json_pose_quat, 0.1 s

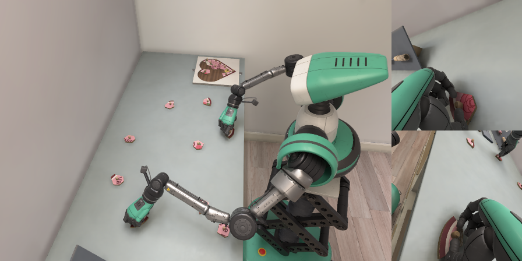R 409 -137 830, 0 1 -100, 9 100 1, 10, tips 18 29 106, 18 65 108, 7 44 74, -10 40 66, -21 40 59. L 596 473 834, 1 0 -100, -57 -82 -1, 10, tips 18 -29 106, 18 -65 108, 6 -44 74, -10 -40 66, -22 -39 59. Base. Camera 158 958 1942, 26 -66 -70, -93 -37 0
{"right": {"position": [0.409, -0.137, 0.830], "rotation": [0.002, 0.046, 0.999, 0.003], "gripper": 0.010, "thumb": [0.018, 0.029, 0.106], "index": [0.018, 0.065, 0.108], "middle": [0.007, 0.044, 0.074], "ring": [-0.010, 0.040, 0.066], "little": [-0.021, 0.040, 0.059]}, "left": {"position": [0.596, 0.473, 0.834], "rotation": [0.001, -0.955, 0.298, -0.006], "gripper": 0.010, "thumb": [0.018, -0.029, 0.106], "index": [0.018, -0.065, 0.108], "middle": [0.006, -0.044, 0.074], "ring": [-0.010, -0.040, 0.066], "little": [-0.022, -0.039, 0.059]}, "base": [0.000, 0.000, 0.000]}

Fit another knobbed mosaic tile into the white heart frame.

{"right": {"position": [0.409, -0.137, 0.825], "rotation": [0.003, 0.046, 0.999, 0.003], "little": [-0.022, 0.040, 0.059]}, "left": {"position": [0.596, 0.472, 0.828], "rotation": [0.001, -0.955, 0.298, -0.007], "ring": [-0.010, -0.041, 0.066], "little": [-0.021, -0.038, 0.059]}}
